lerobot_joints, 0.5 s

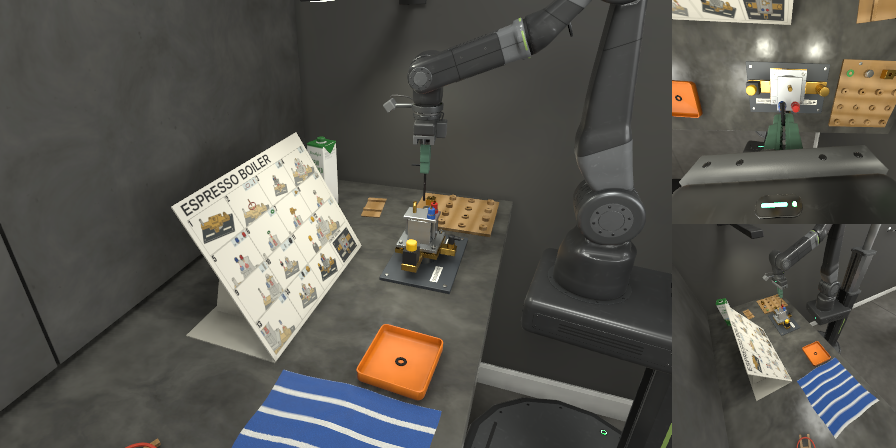R joints -11 15 96 0 69 -4, 449 6 264, -1 -1 -100, 25 -97 1, 4. Torso joints 480. Base. Camera 86 998 664, 47 -75 -46, -86 -51 -4
{"j1.pos": -10.7, "j2.pos": 15.5, "j3.pos": 95.6, "j4.pos": -0.5, "j5.pos": 69.4, "j6.pos": -3.6, "grip.pos": 4, "t1.pos": 479.9, "forward.pos": 0.0, "left.pos": 0.0, "turn_left.pos": 0.0}

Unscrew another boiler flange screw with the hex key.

{"j1.pos": -14.3, "j2.pos": 24.2, "j3.pos": 99.5, "j4.pos": 0.2, "j5.pos": 56.6, "j6.pos": 17.9, "grip.pos": 0, "t1.pos": 479.9, "forward.pos": -0.2, "left.pos": -0.1, "turn_left.pos": 0.0}
